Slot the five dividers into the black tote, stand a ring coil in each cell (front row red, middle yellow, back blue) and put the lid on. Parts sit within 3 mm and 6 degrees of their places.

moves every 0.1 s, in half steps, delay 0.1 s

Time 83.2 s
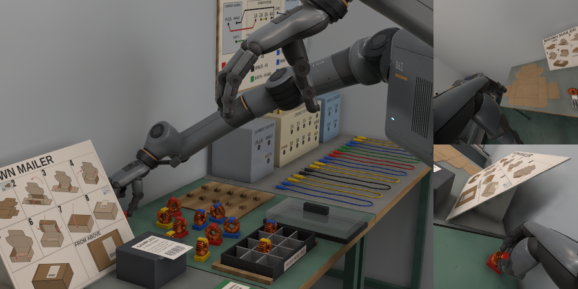C515 R444657652491599495412490453015t517530623i525562624m506562624r487540563e547575663 L519543464501600499599499514096t517513622i529394623m506393625r482393621e614544439

R500480500r500500497
R502454499t503523492r500500497
R510422494500494500500
R525408488500484500500r500501497
R554434474500466500500
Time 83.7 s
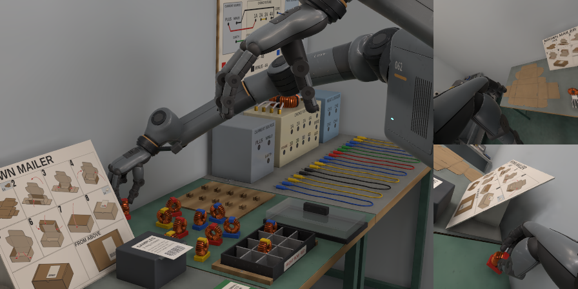C515 R446643651491599495415490449015t517531623i525562624m506562624r487541559e551563672 L519543464501600499599499514096t517513622i529394623m506393625r482393621e614544439

R581472459499448498500
R594494454501440497500r500501499
R594500454499440498500
R595502452499440498500
R595502452499438498500
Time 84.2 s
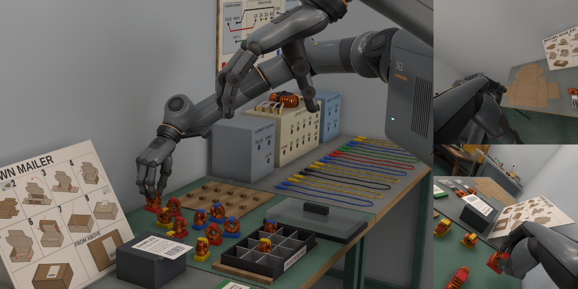C515 R471639639494600492452491413015t517531623i525562624m506562624r487542557e560558681 L519543464501600499599499514096t517513622i529394623m506393625r482393621e614544439

R597500453499438498500
R595500452499440498500
R595502452501440497500
R595502452501438497500
R595500452499438498500e496486500
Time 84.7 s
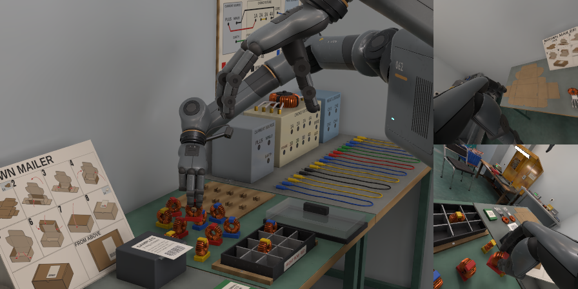C515 R497639627499600492507492401015t517531623i525562624m506562624r487542557e564555683 L519543464501600499599499514096t517513622i529394623m506393625r482393621e614544439

R595500452499438498500
R595500452501440497500
R597500451501440497500
R597500451499438498500
R597500451499438498500
